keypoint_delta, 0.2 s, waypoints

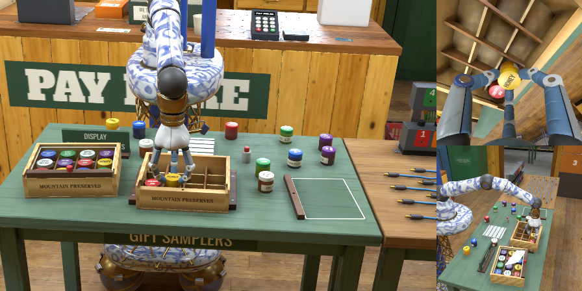R -87 681 1236, 1 100 -2, -3 -1 -100, 37, tips 0 -27 146, 23 13 146, -23 13 146. Base. Camera 760, 2 43 90, 100 -4 0

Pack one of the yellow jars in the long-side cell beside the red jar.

R501515500497500486498501516t500508497i491495496m510494496 B501500500
